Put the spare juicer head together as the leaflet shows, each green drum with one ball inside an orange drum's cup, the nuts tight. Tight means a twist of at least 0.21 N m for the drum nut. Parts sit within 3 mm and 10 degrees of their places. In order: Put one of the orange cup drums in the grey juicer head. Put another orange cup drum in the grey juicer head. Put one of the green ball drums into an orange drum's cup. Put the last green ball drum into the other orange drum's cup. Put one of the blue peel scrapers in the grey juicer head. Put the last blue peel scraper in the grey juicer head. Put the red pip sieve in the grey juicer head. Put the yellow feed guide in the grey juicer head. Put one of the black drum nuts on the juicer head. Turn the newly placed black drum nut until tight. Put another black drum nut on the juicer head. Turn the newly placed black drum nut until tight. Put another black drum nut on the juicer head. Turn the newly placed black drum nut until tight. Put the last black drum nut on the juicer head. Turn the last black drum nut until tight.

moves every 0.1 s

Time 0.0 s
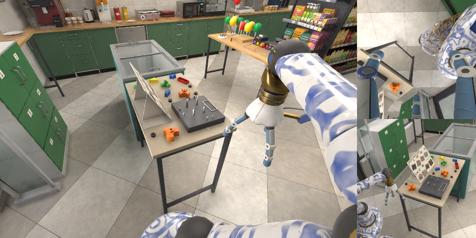C541 R556594337500600501421501439142t500418647i571541647m429541647e548544256 E462541

hold
E510506
E532520
E557535
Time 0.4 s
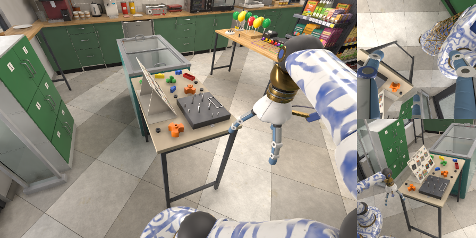C543 R563593333500600501417501444142t500418647i571541647m429541647e550543254 E466543

E568542
E557535
hold
hold
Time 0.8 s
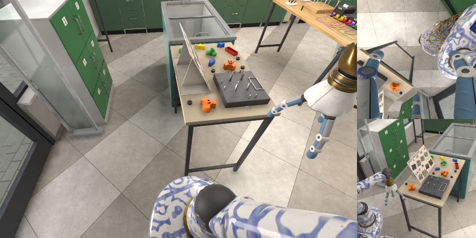C550 R584590319501600501407501463142t500418647i571541647m429541647e554540244 E478550

hold
hold
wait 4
B499498501
B499496502
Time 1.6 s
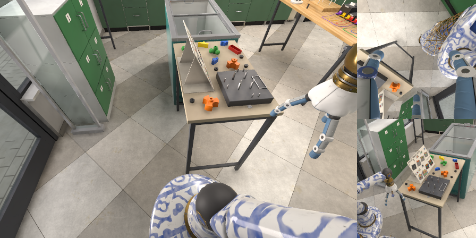C551 R586590318501600501406501465142t500418647i571541647m429541647e554540243 E479551

B498494504
B498492505
B497490506
B496488506
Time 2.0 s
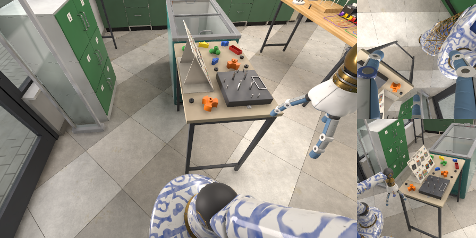C551 R586590318501600501406501465142t500418647i571541647m429541647e554540243 E479551

B495486507
B495484509
B495482510
B494481511
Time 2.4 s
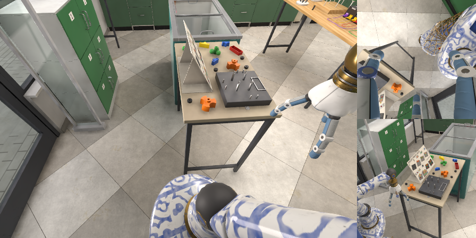C551 R586590318501600501406501465142t500418647i571541647m429541647e554540243 E479551

B493479512
B493477513
B493475514
B492473515
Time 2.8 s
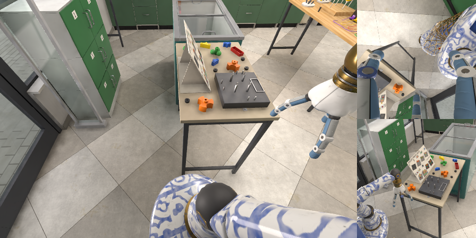C551 R586590318501600501406501465142t500418647i571541647m429541647e554540243 E479551

B491472516
B490470517
B490468518
B490467519
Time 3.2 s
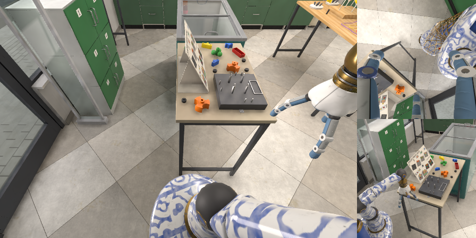C551 R586590318501600501406501465142t500418647i571541647m429541647e554540243 E479551

B490465520
B489464521
B489462521
B488461522
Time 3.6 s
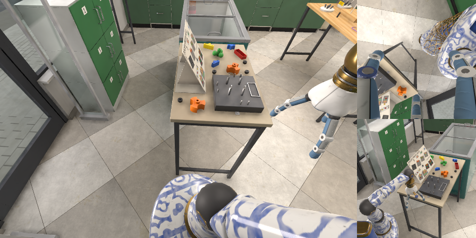C551 R586590318501600501406501465142t500418647i571541647m429541647e554540243 E479551

B488460522
B488459523
B488458524
B487456525
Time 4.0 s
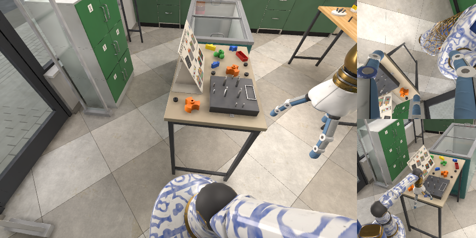C551 R586590318501600501406501465142t500418647i571541647m429541647e557540244 E479551

B487456525
B486455525
B486454526
B486453526
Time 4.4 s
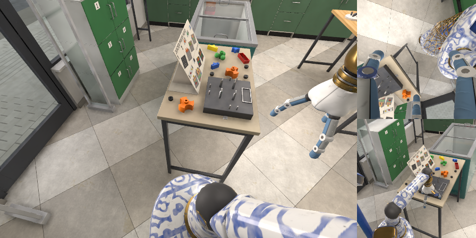C551 R586590318501600501406501465142t500418647i571541647m429541647e554540243 E479551

B486452527
B486451528
B486451528
B486451527
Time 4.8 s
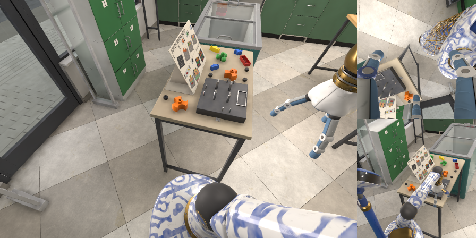C551 R586590318500600501406501465142t500418647i571541647m429541647e554540243 E479551

B485451528
B485450529
B485450528
B485449528
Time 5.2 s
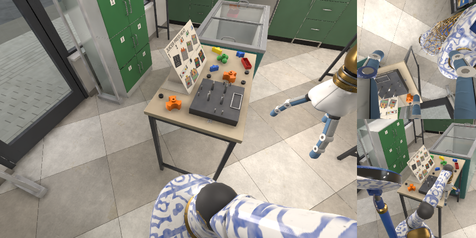C551 R586590318501600501406501465142t500418647i571541647m429541647e554540244 E479551

B485449528
B485449529
B485450529
B486450528
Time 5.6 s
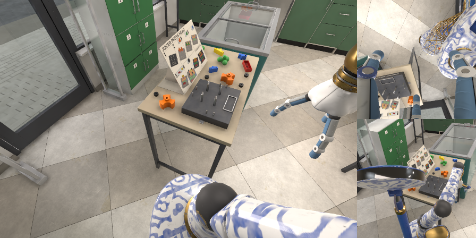C551 R586590318501600501406501465142t500418647i571541647m429541647e557540244 E479551

B486450528
B485450528
B485451528
B486452527
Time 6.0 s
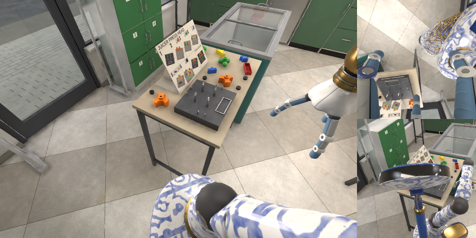C551 R586590318500600501406501465142t500418647i571541647m429541647e554540244 E479551

B486452527
B486453526
B486453526
B487454526
